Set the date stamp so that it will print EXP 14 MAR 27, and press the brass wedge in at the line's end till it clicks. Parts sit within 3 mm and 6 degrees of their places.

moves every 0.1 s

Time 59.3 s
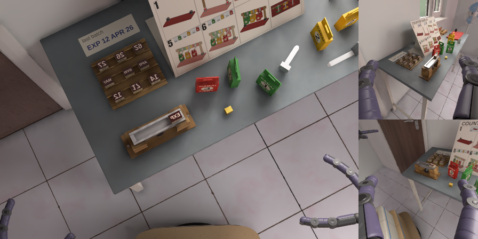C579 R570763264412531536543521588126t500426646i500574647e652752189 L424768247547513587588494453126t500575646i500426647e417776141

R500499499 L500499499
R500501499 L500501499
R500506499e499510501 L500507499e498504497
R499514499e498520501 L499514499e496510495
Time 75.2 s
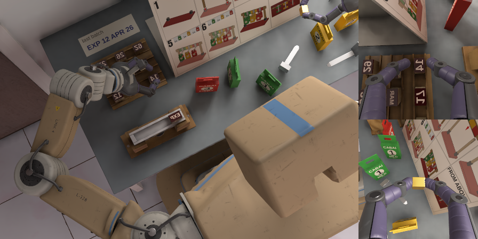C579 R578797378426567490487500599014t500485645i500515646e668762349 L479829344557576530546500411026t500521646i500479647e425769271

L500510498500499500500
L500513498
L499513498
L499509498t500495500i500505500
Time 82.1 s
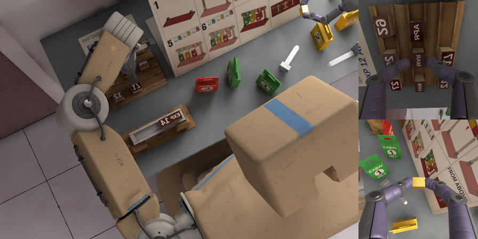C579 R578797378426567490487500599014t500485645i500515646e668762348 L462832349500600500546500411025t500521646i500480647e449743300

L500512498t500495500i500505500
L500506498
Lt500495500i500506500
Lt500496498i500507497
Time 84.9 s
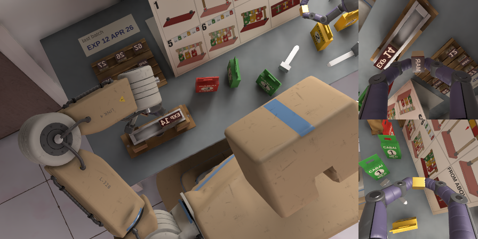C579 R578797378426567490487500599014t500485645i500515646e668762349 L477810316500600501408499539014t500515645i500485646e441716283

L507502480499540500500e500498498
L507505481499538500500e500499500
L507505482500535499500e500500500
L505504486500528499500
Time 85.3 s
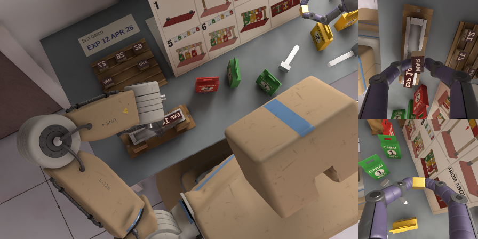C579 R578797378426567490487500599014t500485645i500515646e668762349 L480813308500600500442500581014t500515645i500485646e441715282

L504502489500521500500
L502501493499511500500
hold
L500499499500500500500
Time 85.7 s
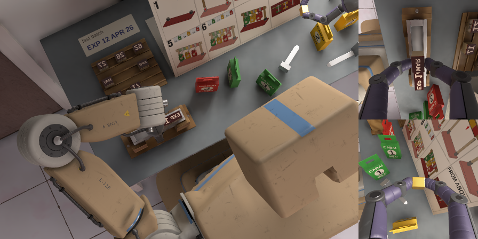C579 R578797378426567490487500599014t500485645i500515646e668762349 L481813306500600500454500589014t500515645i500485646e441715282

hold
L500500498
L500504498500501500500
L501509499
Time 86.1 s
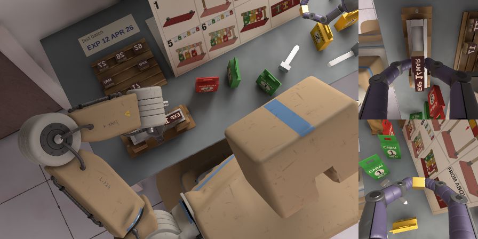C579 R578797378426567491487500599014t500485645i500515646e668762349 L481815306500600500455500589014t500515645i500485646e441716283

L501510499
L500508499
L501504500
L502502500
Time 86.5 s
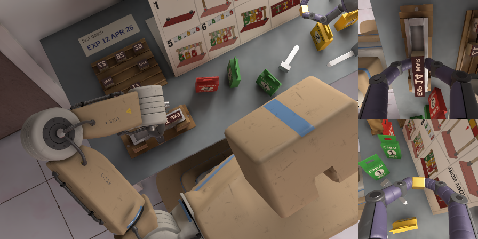C579 R578797378426567490487500599014t500485645i500515646e668762349 L481818307500600499455500589014t500515645i500485646e441719285

L502501500
L501501499
hold
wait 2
Lt500492497i500512496
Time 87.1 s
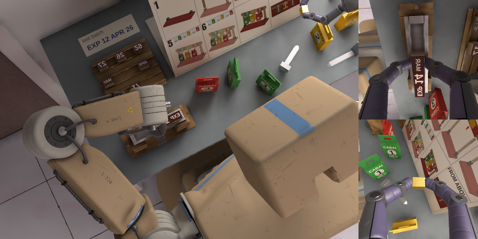C579 R578797378426567490487500599014t500485645i500515646e668762349 L482819307500600500455500589014t500515645i500485646e442719286

Lt500499500i500501500
Lt500502500i500498500
Lt500504500i500497500
hold
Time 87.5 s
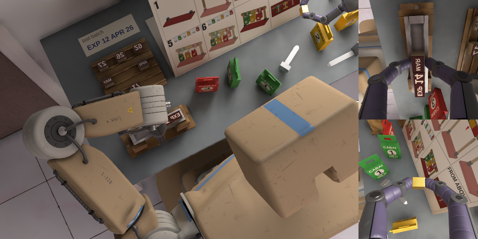C579 R578797378426567490487500599014t500485645i500515646e668762349 L482819307500600500455500589020t500518646i500482647e441719286

hold
Lt500501500i500498500
Lt500501500
L500497499
L500493499
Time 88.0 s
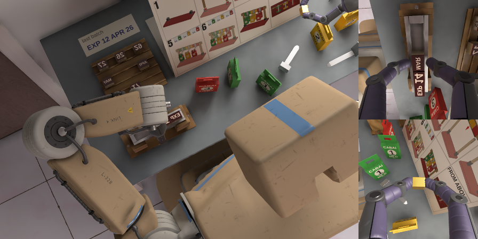C579 R578797378426567490487500599014t500485645i500515646e668762349 L482818307500600500455500589025t500521646i500480647e442719286

L499489499
L499486498
L497488501500495500500
L494494507500484501500
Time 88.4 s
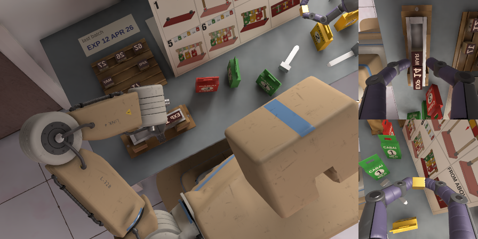C579 R578797378426567490487500599014t500485645i500515646e668762349 L481814308500600500450500586025t500521646i500480647e441716283

L490498512499473502500
L486499516498464502500e504502505
L484499518497459502500
L483499519497457502500
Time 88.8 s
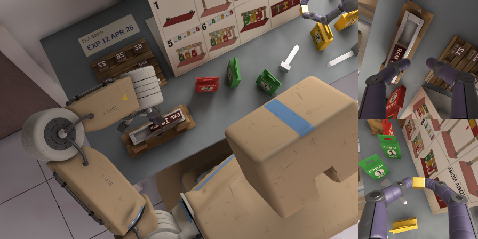C579 R578797378426567491487500599014t500485645i500515646e668762349 L476814314498600496416501555025t500521646i500480647e442717285

L483499519497456502500
L483499519497457501500
L483499519497457501500
L482500519497457500500e502508506
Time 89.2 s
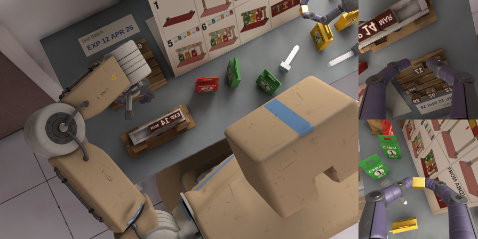C579 R578797378426567491487500599014t500485645i500515646e668762349 L468814324502599489401500485025t500521646i500480647e441721287

L482500519496456499500e502510507
L482501520496456498500
L482504520495458497500
L481507520494459495500
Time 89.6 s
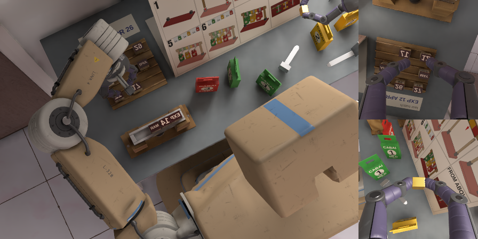C579 R578797378426567491487500599014t500485645i500515646e668762348 L461815332512598487425500434025t500521646i500480647e442727290

L480511521494458491500
L479514521494459489500
L478516521496459487500
L479516521498459486500
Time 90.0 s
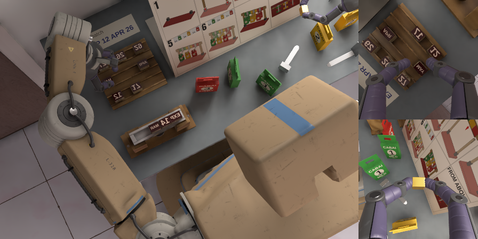C579 R577797378426567491487500599014t500485645i500515646e668762348 L453821341535593492478500403025t500521646i500480647e442739295

L479517520500460485500
L481515518502464487500e486529490
L484513514503468489500e480525483
L487510511504474491500e481523481
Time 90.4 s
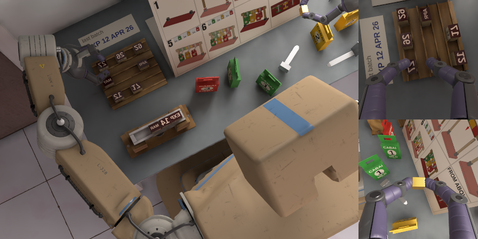C579 R577797378426567490487500599014t500485645i500515646e668762348 L446828350552584516532499405025t500521646i500480647e437752291

L491505507504484495500
L496501502502493498500
hold
hold
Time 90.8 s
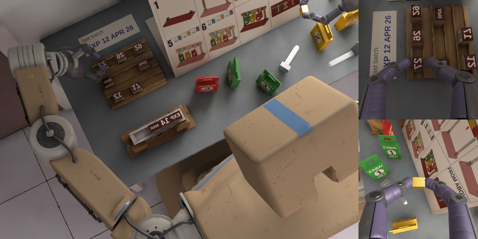C579 R577797378426567491487500599014t500485645i500515646e668762348 L443829353552581527546499411025t500521646i500480647e433756287

hold
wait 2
L501498497
hold
L501499497
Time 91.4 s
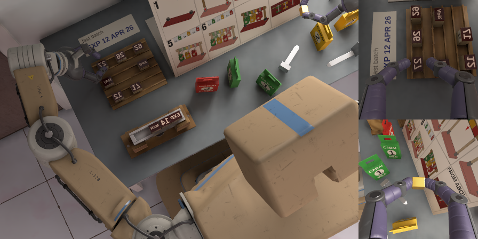C579 R577797378426567490487500599014t500485645i500515646e668762348 L443829353552581527545500411025t500521646i500480647e433756287

hold
hold
L500506499500499500500
L500513499
L500515499
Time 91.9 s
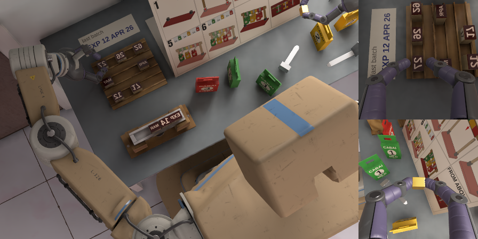C579 R577797378426567490487500599014t500485645i500515646e668762348 L443831353552581527546500411025t500521646i500480647e434758287

L500511499t500495500i500505500
L500505498
Lt500495500i500505500
Lt500497499i500505498
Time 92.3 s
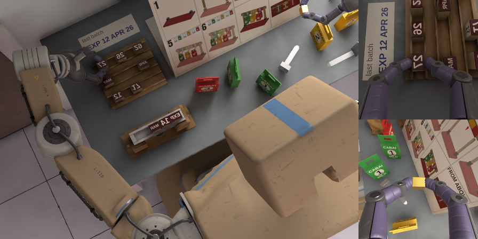C579 R577797378426567490487500599014t500485645i500515646e668762348 L443836353552581527546500411018t500517646i500483647e435760289

Lt500492496i500514494
Lt500486494i500522490
Lt500485493i500523489
L501494498t500485494i500522490
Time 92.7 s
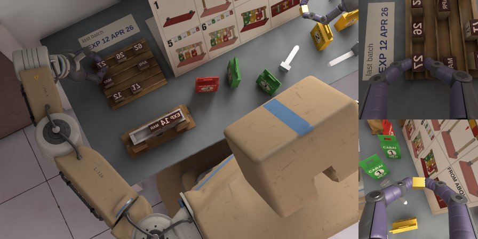C579 R577797378426567490487500599014t500485645i500515646e668762348 L443836353552581527546500411015t500516645i500485646e435760289

L502488497
L503479495
L506473490i500522490
L514473476
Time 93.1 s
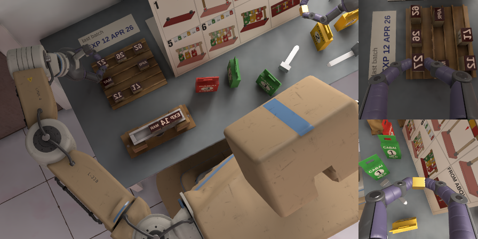C579 R577797378426567490487500599014t500485645i500515646e668762348 L444830352552581527546500411014t500516645i500485646e431757284

L521477462
L523479455e472504448
L525481455
L528481454
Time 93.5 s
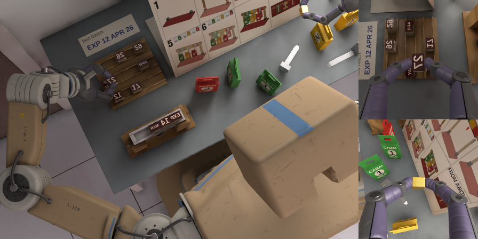C579 R577797378426567490487500599014t500485645i500515646e668762348 L454819335551581528547501412014t500516645i500485646e419758262

L527482455
L526483455
L526485455
L525491458
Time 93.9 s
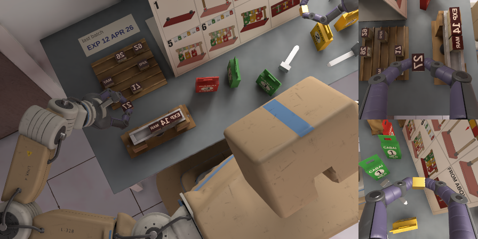C579 R577797378426567490487500599014t500485645i500515646e668762349 L465812316551581528547501412014t500516645i500485646e415758245

L523498462
L519503469
L515506474
L509504485
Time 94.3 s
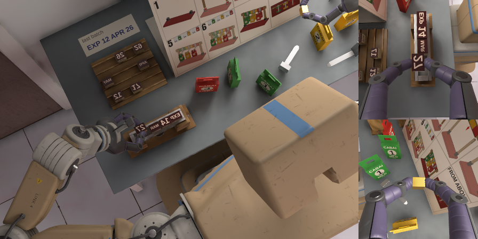C579 R577797378426567490487500599014t500485645i500515646e668762349 L473813303551581528547501412014t500516645i500485646e415758234

L504501494500501499500
hold
hold
hold
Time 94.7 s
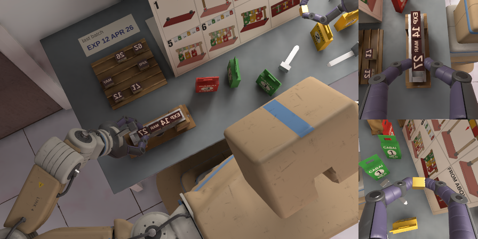C579 R577797378426567490487500599014t500485645i500515646e668762349 L474814302552581527546500411014t500516645i500485646e415758233

hold
L500499500
L499499501
hold
L500499499
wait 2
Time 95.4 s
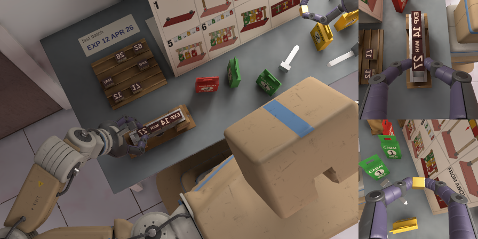C579 R577797378426567491487500599014t500485645i500515646e668762349 L474814302552581527546500411014t500516645i500485646e415758234

L501504500
L502509501
L502509500
L501508500e500501502
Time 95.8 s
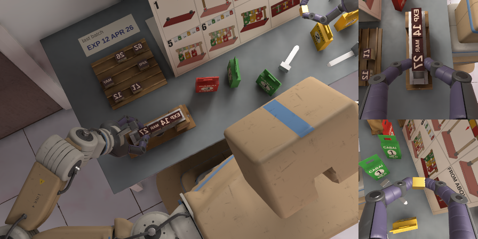C579 R577797378426567491487500599014t500485645i500515646e668762349 L474817303552581527546500411014t500516645i500485646e415760235

L502504500
L503502500
L503501500
L501501500
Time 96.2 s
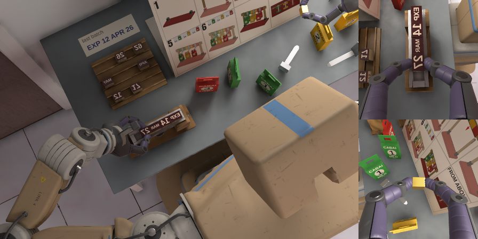C579 R577797378426567491487500599014t500485645i500515646e668762349 L475819303552581527546500411014t500516645i500485646e415760235

L500501499
hold
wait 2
Lt500492497i500511496
Lt500499500i500501500
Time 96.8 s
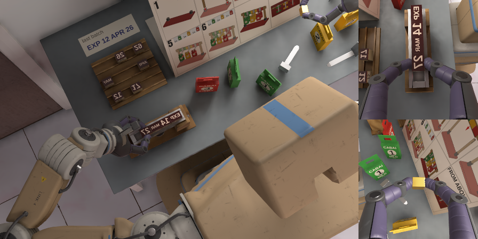C579 R577797378426567491487500599014t500485645i500515646e668762349 L475819303552581527546500411015t500516645i500485646e415760235

Lt500502500i500498500
Lt500503500i500497500
hold
hold
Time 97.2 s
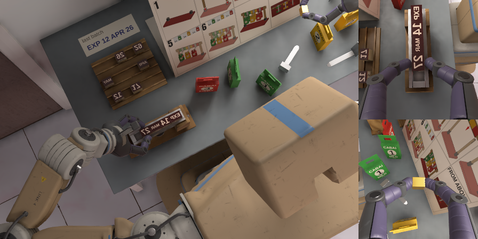C579 R577797378426567491487500599014t500485645i500515646e668762349 L475819303552581527546500411022t500519646i500481646e415760235

Lt500501500i500499500
Lt500502500i500499500
Li500499500
Re501494501 Li500499500
Re503489499
R495499495500499501500 L500496499
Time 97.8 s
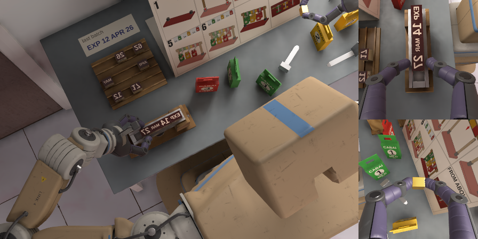C579 R577797378426567490487500599014t500485645i500515646e669759348 L475819303552581527546500411025t500521646i500480646e415760235

R483499487500498503500 L500492499
R470500479499496505500 L500489499
R458501471499494507500 L500487499
R449501466499492508500 L495483497501500499500
